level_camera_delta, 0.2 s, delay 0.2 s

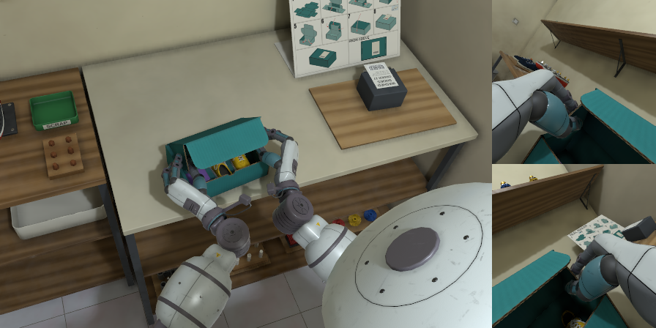R 106 1074 897, -67 22 71, 63 -34 70, 0, tips 24 47 153, 30 74 157, 6 63 153. L -97 1071 795, -16 20 97, 94 34 8, 0, tips 25 -47 153, 31 -71 157, 6 -64 153. Base. Camera 1995, 5 80 60, 100 -7 0

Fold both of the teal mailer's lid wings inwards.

R496502500499498499503t500499500i499501500m500503500 L502505503498502500501t498488496i499518494m499500499 B500500500
